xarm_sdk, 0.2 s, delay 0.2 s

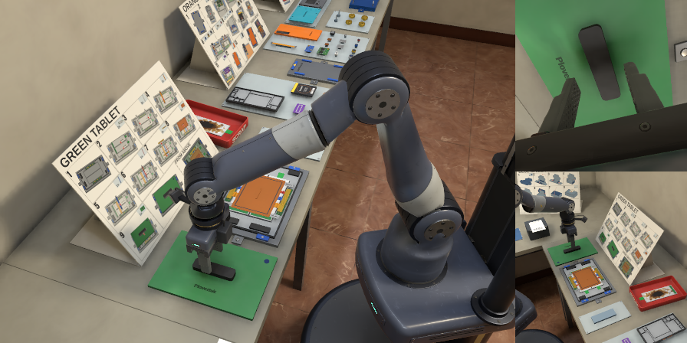R 524 -17 839, 0 0 -100, -51 -86 0, 50. Camera 540 626 1673, -13 -72 -68, -98 18 0
arm.set_servo_cartesian([523.9, -16.8, 838.7, 179.8, 0.1, -30.5])
arm.set_gripper_position(384)

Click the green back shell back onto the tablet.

arm.set_servo_cartesian([522.6, -15.6, 824.8, 179.9, 0.1, -30.3])
